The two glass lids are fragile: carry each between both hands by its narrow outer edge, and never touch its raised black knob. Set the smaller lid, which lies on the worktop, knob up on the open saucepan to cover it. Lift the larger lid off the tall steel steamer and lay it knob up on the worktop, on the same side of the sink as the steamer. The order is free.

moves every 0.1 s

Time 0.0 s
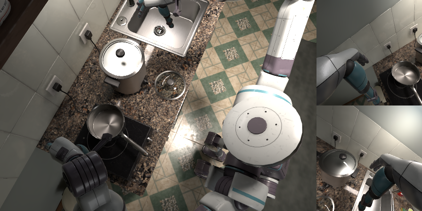C574 R497710409500600500408500540119t521486652i530630654m506630655e634672418 L433695267500600500591500459119t521514652i530370654m506370654e482707167

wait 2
R501500501
R502500502499501500500
R504499503499502500500
R506499504498503501500
R508498505498504501500
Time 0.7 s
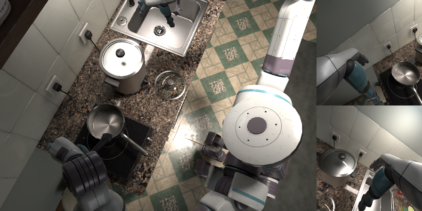C574 R499710410500600498409500542119t521486652i530630654m506630655e636673419 L432695267500600500591500459119t521514652i530370654m506370654e482707167

R510498507498505501500e510501498
R511498508497506501500e512500497
R513498508496506501500e513502499
R514498510496507501500e514504500
R516499511496507501500e515504500
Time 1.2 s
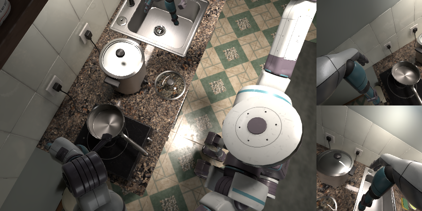C574 R505709414497600492414501551119t521486652i530630654m506630655e642674418 L432695267500600500591500459119t521514652i530370654m506370654e482707167

R517500511495508501500e516505500
R519499511494509501500e518506500
R520500512494510501500e518508500
R520500512494510501500e519509500
R521500512493511502500e520510500
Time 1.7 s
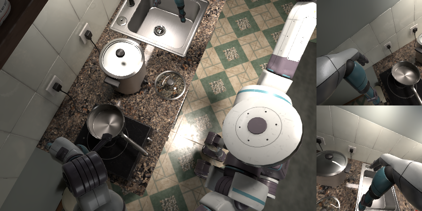C574 R514709419493598483423505564119t521486652i530630654m506630655e651678419 L432695267500600500591500459119t521514652i530370654m506370654e482707167

R522501512492511502500e521511500
R523502512492511502500e521512500
R523503511491511502500e521513500
R522504511491512502500e521515501
R522506510490512501500e520516501
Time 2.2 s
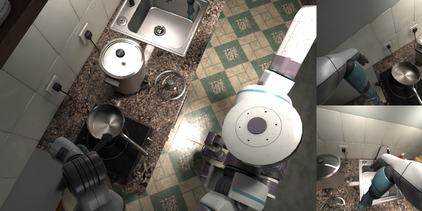C574 R524710424485595472435512575119t521486652i530630654m506630655e662685419 L433695267500600500591500459119t521514652i530370654m506370654e482707167

R522507509490512501500e519517502
R522508508489512501500e519518502
R521508507489511502500e518519502
R520510506489511501500
R518511505488511501500
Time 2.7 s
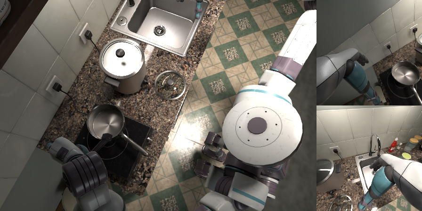C574 R534713427474587459451525584119t521486652i530630654m506630655e672696420 L433695267500600500591500459119t521514652i530370654m506370654e482707167

R516512504488511501500
R515512502488511501500
R514512501488511500500e511523504
R512513499487510500500e508525506
R510514498487509500500e506525506
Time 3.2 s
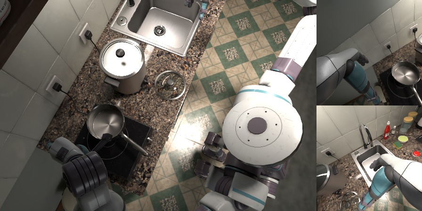C574 R541719428463576447467543584119t521486652i530630654m506630655e679709423 L433695267500600500591500459119t521514652i530370654m506370654e482707167

R508514497488508499500e505524506
R507514495488508499500e502525507
R505514493488508498500e500525508
R504513492488507498500e498524508
R502513492488507498500e496523508
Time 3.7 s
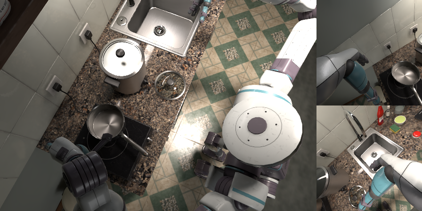C574 R544725425455564438480561577119t521486652i530630654m506630655e680721426 L433695267500600500591500459119t521514652i530370654m506370654e482707167

R500513490488506498500e494524509
R499512489489506497500e491523510
R498511488490505496500e490521510
R497510487491505496500e490518509
R496510486491504496500e487519510
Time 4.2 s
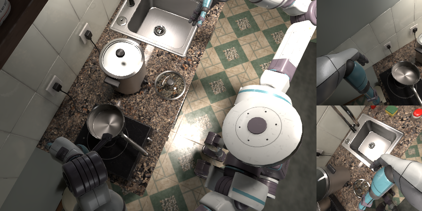C574 R544731419450552431492576564119t521486652i530630654m506630655e678732430 L433695267500600500591500459119t521514652i530370654m506370654e482708167

R496509486491504496500e487517509
R495508486492503496500e486515509
R495507485493503495500e486513509
R495506485494503495500e485512509
R495506485494503495500e485510508
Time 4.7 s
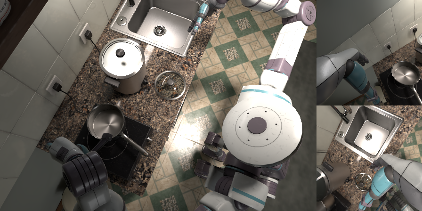C574 R541735411449547428502584554119t521486652i530630654m506630655e671739434 L432695267500600500591500459119t521514652i530370654m506370654e482707167

R495505485494502495500e485509508
R495504485495502495500e485507508
R495504486496502495500e486506507
R496503487497502495500e486504506
R496503487497502495500
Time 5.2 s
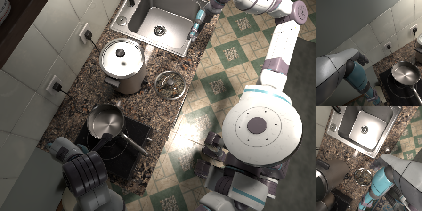C574 R539737404449545427511588546119t521486652i530630654m506630655e664742437 L432695267500600500591500459119t521514652i530370654m506370654e482708167

R497502487498502495500
R497502488498502496500
R497502489498502496500
R498501490498501496500
R498501490499501496500e489499504
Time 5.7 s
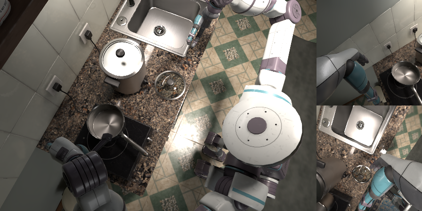C574 R538738398450547427520588543119t521486652i530630654m506630655e658743440 L433695267500600500591500459119t521514652i530370654m506370654e482708167

R498501492499501497500e491498502
R498501492500501497500e493497502 Le501499499
R499501493500501497500e492499502
R499500494500501497500e493499501
R499501495e494499501
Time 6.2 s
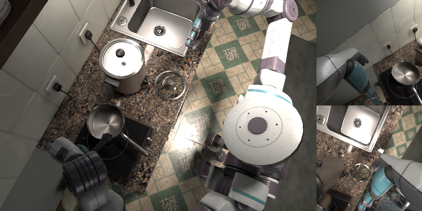C574 R537738394451549428525587542119t521486652i530630654m506630655e654742441 L432695267500600500591500459119t521514652i530370654m506370654e482707167

R499500496500501498500e496499500
R500500497e497499500
R500500498e498499500
R500500499500500499500e499499500
R499500499
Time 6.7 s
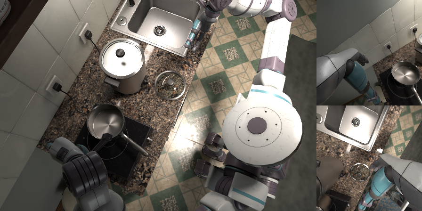C574 R537738393452550428528587542119t521486652i530630654m506630655e653742441 L433695267500600500591500459119t521514652i530370654m506370654e482707167

hold
hold
hold
R500501500 L507504507501497498500
R500503500 L514510515501494495500
